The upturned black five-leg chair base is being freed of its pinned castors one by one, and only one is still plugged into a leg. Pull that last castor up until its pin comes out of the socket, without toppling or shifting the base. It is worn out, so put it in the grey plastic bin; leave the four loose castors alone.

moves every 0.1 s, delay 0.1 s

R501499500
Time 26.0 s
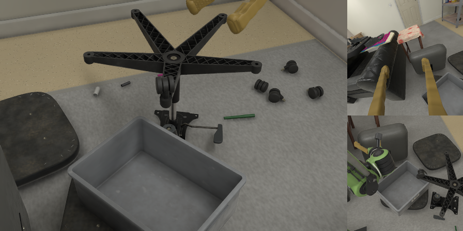C541 R515565377424542450455520587096e613425376

hold
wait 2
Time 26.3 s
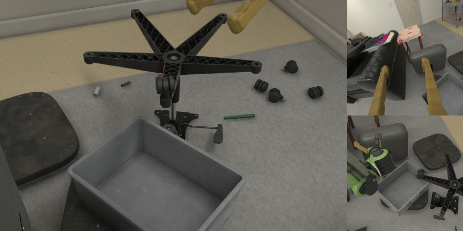C541 R515565377424542450455520587096e613425376

hold
R498508508505497498500
R495519516511493496500
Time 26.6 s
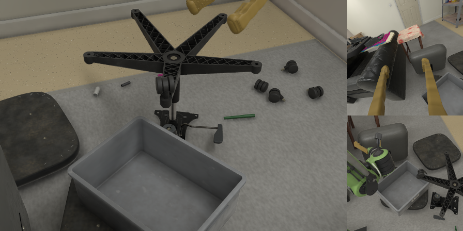C541 R515565378425543450454520587096e613425376

R492529524517489493500
R491535528522486491500
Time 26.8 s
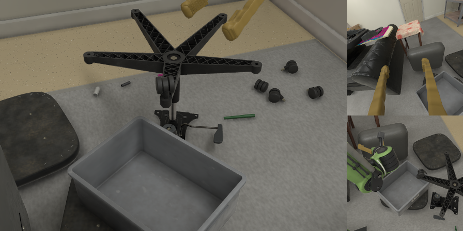C541 R513570382430551450449513585096e611426377

R490539532524485491500
R489540534525485491500
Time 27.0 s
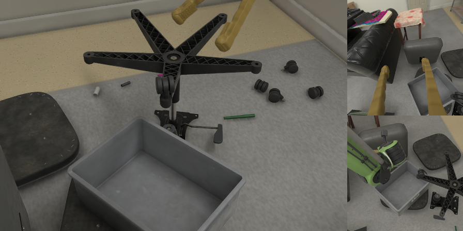C541 R510581390441566454438500578096e607430379

R489541536526485490500
R489539535526485490500
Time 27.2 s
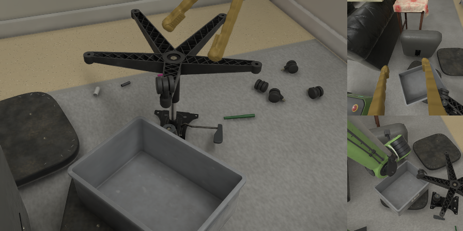C541 R508590398451578461429490570096e603433380

R489540535527485490500
R489539535528484489500
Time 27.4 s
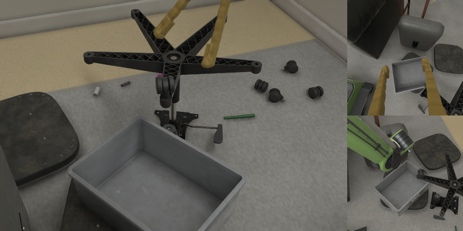C541 R505599406461588472420483558096e597437381

R489537534528484489500
R490537534528484490500
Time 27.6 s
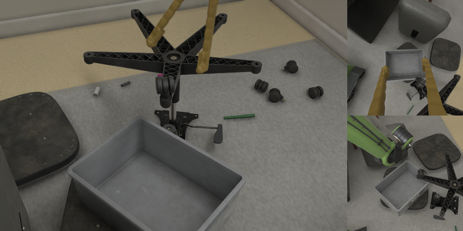C541 R503605411469594483414481547096e594439381

R491535532528484490500
R491532529528484490500
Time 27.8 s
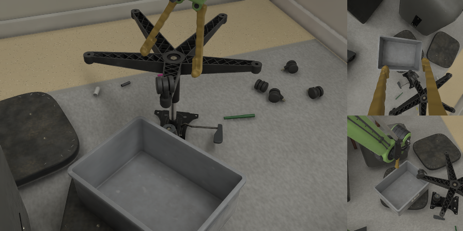C541 R500615420480598503406480528096e585447380

R492529526528484490500
R494527524528484490500
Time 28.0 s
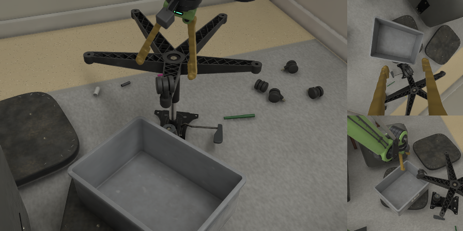C541 R499620425484597516403481516096e582450379

R495524520527484490500
R496520517525485491500
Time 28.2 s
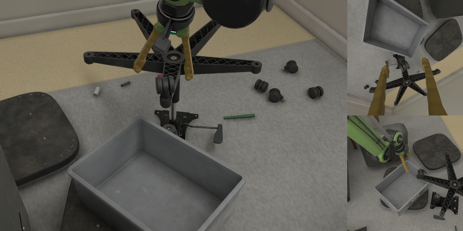C541 R497626430488593534401487500096e575456377

R498514511520489493500
R499509506514492495500
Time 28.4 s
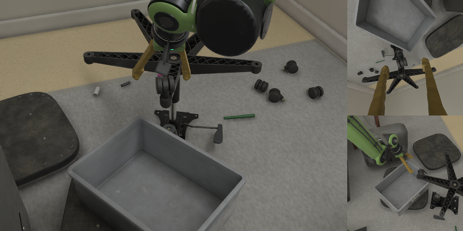C541 R496631434490585551401496486096e568465374

R500505503508496497500
R501501501
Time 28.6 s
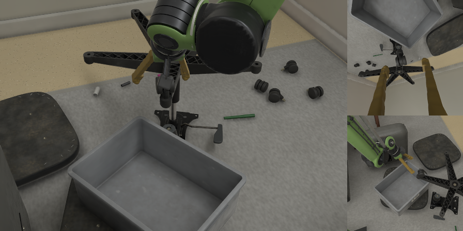C541 R496632434490582556402500482096e566468373

hold
hold
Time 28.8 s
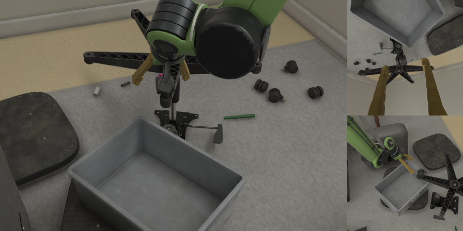C541 R496632434490582557402500482096e565468373

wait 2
R501499501
hold
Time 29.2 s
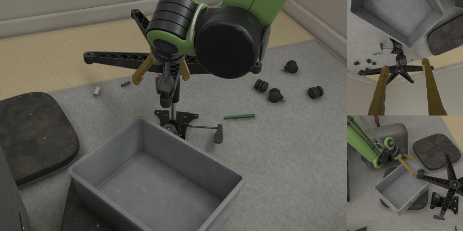C541 R496632434490582557402500483096e565468373

R501499501
hold
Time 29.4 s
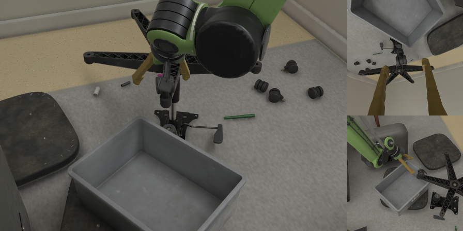C541 R496632434490582557402500483096e565468373

hold
hold
R501505506500499500493
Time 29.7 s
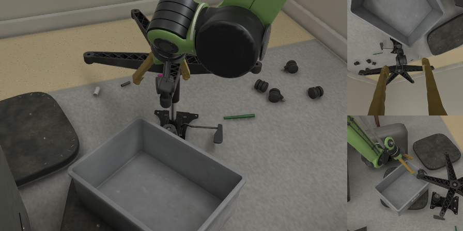C541 R496632435490582557402500483096e566468374

R502512513500499500487
R503517519
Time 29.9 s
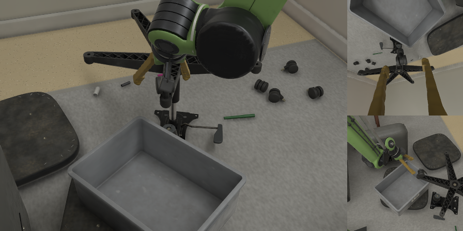C541 R497635437490582557402500482089e565470376

R504518522500499500487
R504521524
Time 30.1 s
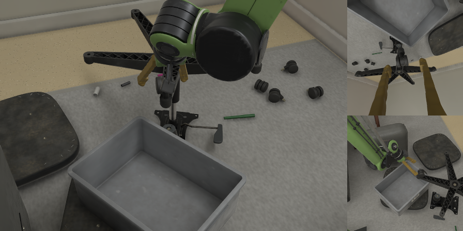C541 R497638441490582557402500482081e565472377

R503522521499500500491
R502522518
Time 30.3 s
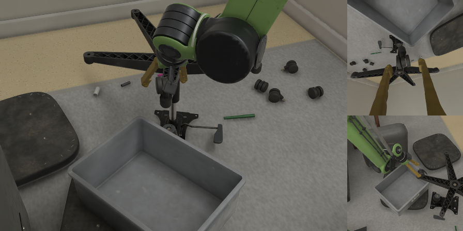C541 R498643446489582556402500481075e564476381

R501520514
R500515510
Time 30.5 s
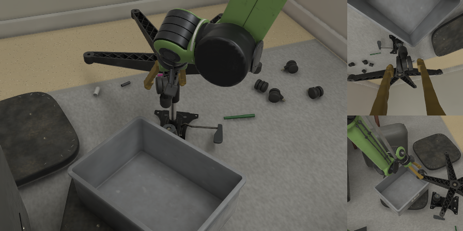C541 R498647449490582556402500481069e563481384

R499511507
R500505503
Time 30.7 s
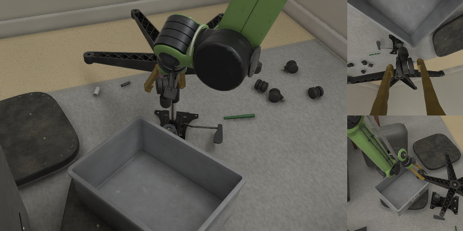C541 R498651451490582556402500481069e562485386

hold
hold
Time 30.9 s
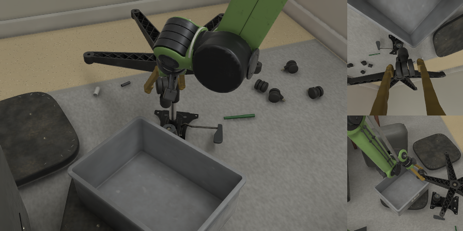C541 R498652452490582556402500481069e562486387

hold
R500499500500500501460
R500499500500499501460
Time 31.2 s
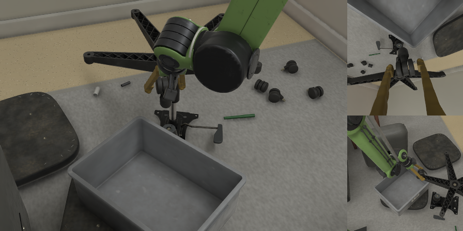C541 R498652452489582556402500481069e562486387

R500499501500499500460
R500499500500498500460
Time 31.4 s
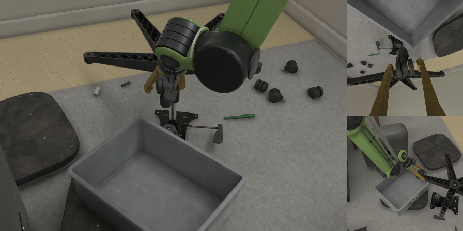C541 R498652452489582556402499481066e562486387

R499500500498494500460
R498500499496489499460
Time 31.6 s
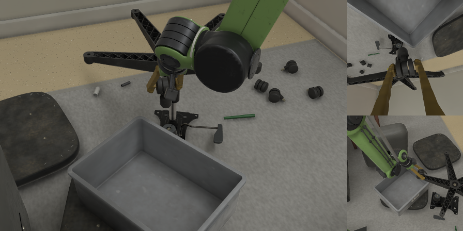C541 R498652452487582555402500478046e563486387

R498500499496486499490
R498499499495485498490
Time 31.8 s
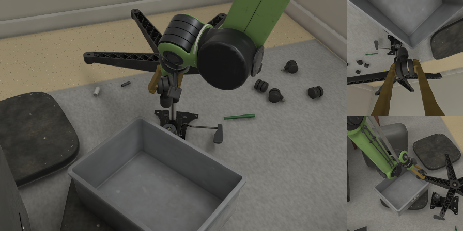C541 R497652451485584552404500472045e563485388

R498499499495484497490
R498500499495484497500
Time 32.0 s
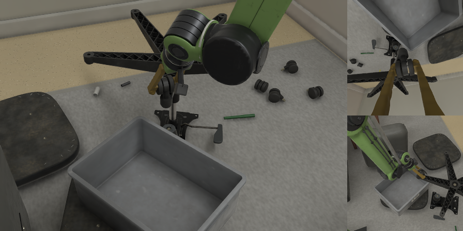C541 R497652451480586547408500462044e565484390

R499499499495484497500
R499499499496485497500
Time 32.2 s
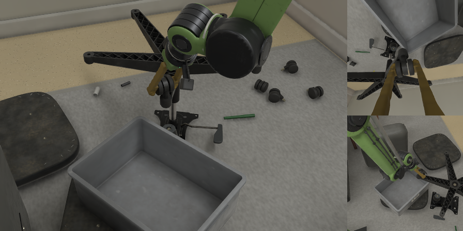C541 R496652451476588541413499451044e567483392

R499500498496485496500
R499500498496484496500
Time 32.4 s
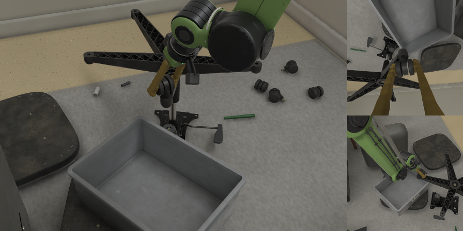C541 R496652450473590535419499441044e568482394

R499499498497484495500
R499500498497485495500
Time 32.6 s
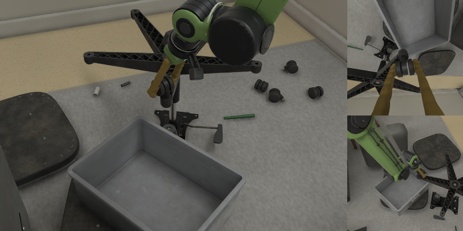C541 R495652450472592529427499432044e570481396

R499499498497485495500
R500499498498485495535
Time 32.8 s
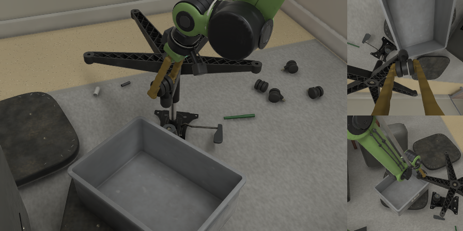C541 R495652449472593523435499424044e571481398

R500499499500491496500
hold
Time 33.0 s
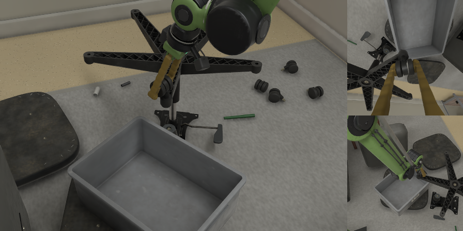C541 R495652448473595517445499416046e572481399

R500500501502500498500
R501501502503500498500
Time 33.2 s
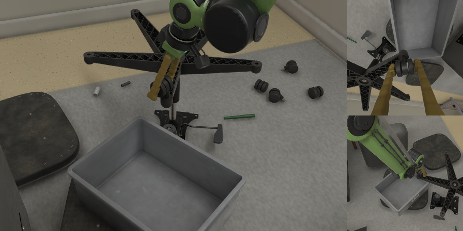C541 R495652448474595517446500416057e571481398

R502504503508500495500
R502506506513501492500
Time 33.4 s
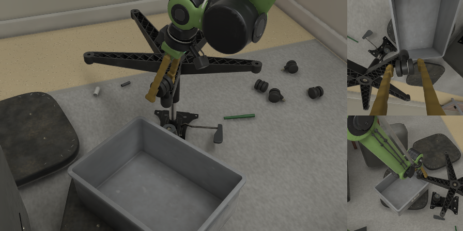C541 R495653449476595520446504416079e570482397

R502508508515501490500
R502508508515501490500
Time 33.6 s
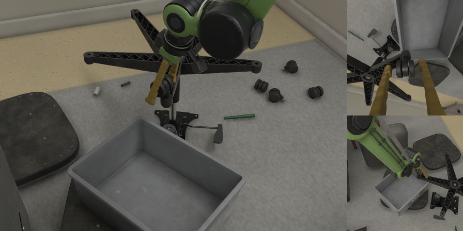C541 R495654450481594528446514417079e568483395

R502510509515501490500
R502510509514501491500
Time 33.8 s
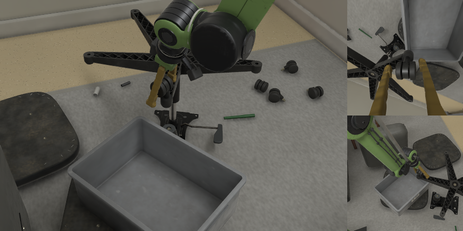C541 R496656452488592538447527419079e565487392

R502506507512501492500
R502502505509501494500
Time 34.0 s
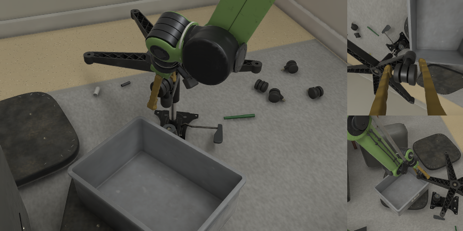C541 R496659454495587550449541424079e561493389

R502500503505501497500
hold
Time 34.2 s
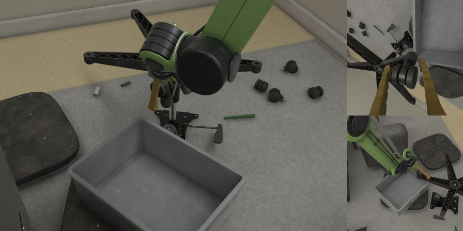C541 R496659455499584554450546426079e560494388

hold
R500500500500500500460
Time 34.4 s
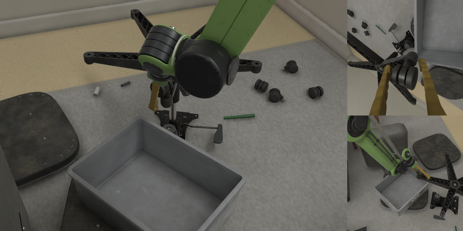C541 R497659455499583555450548427079e559495388

R500500500500500500460
R500499500500500500460
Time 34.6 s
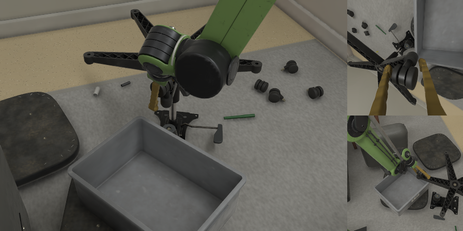C541 R497659455500583555450548428079e559495388

R500499500500500500460
R501499500500500500460
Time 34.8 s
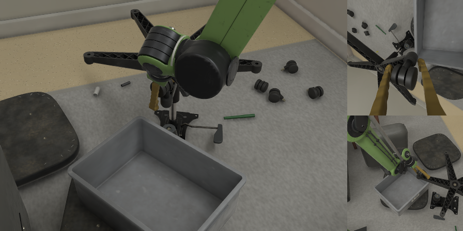C541 R496659455500583555451548428066e559495388

R501499501500500500460
R500500500500500500490
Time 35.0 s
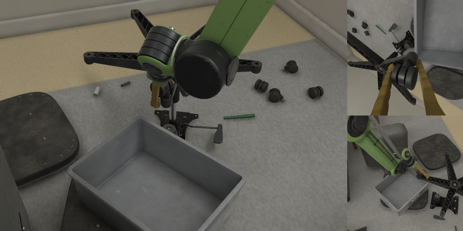C541 R497659455500583555451548428053e559495388

R500500500500500500490
R500499501500500500490
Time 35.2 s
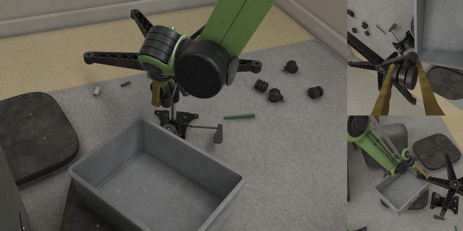C541 R496659455500583555451548428048e559495388

R501499501500500500490
R501500500500500500490
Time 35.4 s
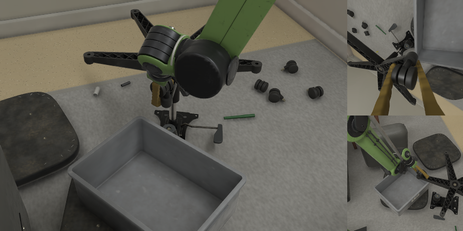C541 R496659455500583555451548427048e559495388

R501500500500500500490
R500499501500500500490
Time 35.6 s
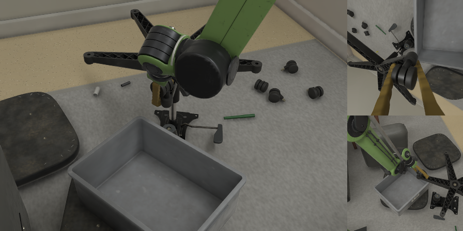C541 R497659455499583555451548427045e559495388

R499499500498500501490
R499500498496500502490
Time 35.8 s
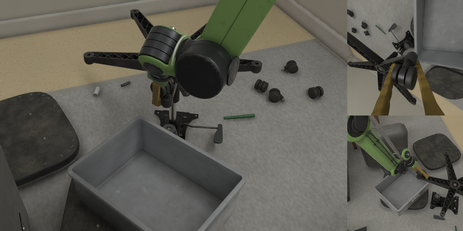C541 R496659455499583555450548427045e559495388

R499500497495500503490
R498500497493500504490
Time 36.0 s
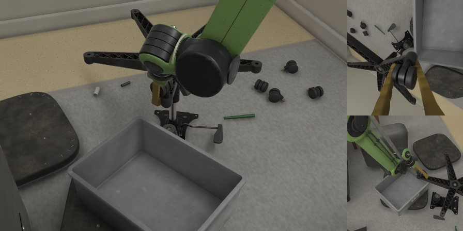C541 R496659455498584554450546427043e560494388

R498500497491500506490
R498499496489499507500
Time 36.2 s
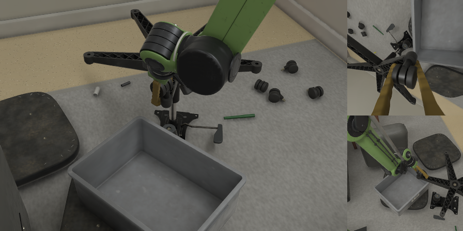C541 R496659455497586551449543426044e561493389

R498499496486499508500
R498498495484499510500
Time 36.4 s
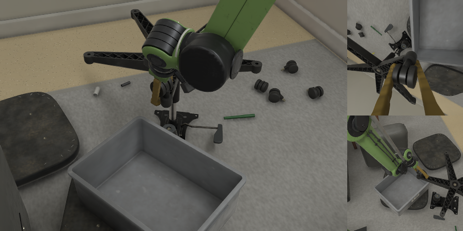C541 R495659454494588547447537424044e563491391

R500500499491499506490
R499501498496499503490
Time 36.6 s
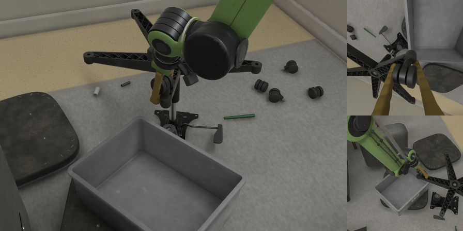C541 R496658454489591540446528421043e564489393

R499502498498500501490
hold
